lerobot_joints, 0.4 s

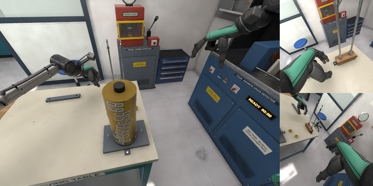R joints 56 62 -16 96 81 -92 -10, 513 -371 1107, -1 0 -100, 87 48 -1, 96, tips 15 -12 123, 24 105 124, 6 106 125, -10 40 66, -21 39 60. L joints 74 33 -68 74 59 -53 48, 675 106 930, 2 -35 -94, -100 -4 -1, 33, tips 15 -23 124, 24 -71 125, 6 -72 125, -10 -40 67, -21 -39 60. Torso joints 261. Base. Camera 132 -21 1321, 72 -14 -68, -18 -98 2
{"right_j1.pos": 56.5, "right_j2.pos": 62.5, "right_j3.pos": -16.3, "right_j4.pos": 95.9, "right_j5.pos": 80.5, "right_j6.pos": -91.7, "right_j7.pos": -10.2, "right_grip.pos": 100, "right_thumb_x.pos": 15.0, "right_thumb_y.pos": -12.3, "right_thumb_z.pos": 123.0, "right_index_x.pos": 23.7, "right_index_y.pos": 105.4, "right_index_z.pos": 124.3, "right_middle_x.pos": 6.1, "right_middle_y.pos": 106.3, "right_middle_z.pos": 125.3, "right_ring_x.pos": -9.7, "right_ring_y.pos": 40.5, "right_ring_z.pos": 66.2, "right_little_x.pos": -21.2, "right_little_y.pos": 39.2, "right_little_z.pos": 60.0, "left_j1.pos": 74.1, "left_j2.pos": 33.5, "left_j3.pos": -67.6, "left_j4.pos": 73.7, "left_j5.pos": 59.0, "left_j6.pos": -53.0, "left_j7.pos": 48.4, "left_grip.pos": 35, "left_thumb_x.pos": 15.1, "left_thumb_y.pos": -22.9, "left_thumb_z.pos": 124.0, "left_index_x.pos": 23.6, "left_index_y.pos": -71.0, "left_index_z.pos": 125.4, "left_middle_x.pos": 6.2, "left_middle_y.pos": -71.7, "left_middle_z.pos": 125.0, "left_ring_x.pos": -10.0, "left_ring_y.pos": -40.5, "left_ring_z.pos": 66.5, "left_little_x.pos": -21.4, "left_little_y.pos": -39.0, "left_little_z.pos": 59.9, "t1.pos": 261.2, "forward.pos": 0.0, "left.pos": 0.0, "turn_left.pos": 0.0}

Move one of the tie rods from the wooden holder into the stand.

{"right_j1.pos": 56.2, "right_j2.pos": 62.7, "right_j3.pos": -16.1, "right_j4.pos": 95.9, "right_j5.pos": 80.8, "right_j6.pos": -91.6, "right_j7.pos": -10.4, "right_grip.pos": 100, "right_thumb_x.pos": 14.9, "right_thumb_y.pos": -12.0, "right_thumb_z.pos": 123.1, "right_index_x.pos": 23.8, "right_index_y.pos": 105.4, "right_index_z.pos": 124.3, "right_middle_x.pos": 5.4, "right_middle_y.pos": 106.3, "right_middle_z.pos": 125.3, "right_ring_x.pos": -9.7, "right_ring_y.pos": 40.6, "right_ring_z.pos": 66.1, "right_little_x.pos": -20.9, "right_little_y.pos": 38.3, "right_little_z.pos": 60.6, "left_j1.pos": 74.1, "left_j2.pos": 33.4, "left_j3.pos": -67.7, "left_j4.pos": 73.9, "left_j5.pos": 58.8, "left_j6.pos": -53.1, "left_j7.pos": 48.6, "left_grip.pos": 35, "left_thumb_x.pos": 15.3, "left_thumb_y.pos": -22.8, "left_thumb_z.pos": 124.0, "left_index_x.pos": 23.6, "left_index_y.pos": -71.1, "left_index_z.pos": 125.4, "left_middle_x.pos": 6.2, "left_middle_y.pos": -71.8, "left_middle_z.pos": 124.9, "left_ring_x.pos": -10.0, "left_ring_y.pos": -40.5, "left_ring_z.pos": 66.6, "left_little_x.pos": -21.1, "left_little_y.pos": -39.0, "left_little_z.pos": 60.0, "t1.pos": 261.2, "forward.pos": -0.4, "left.pos": -0.2, "turn_left.pos": 0.1}
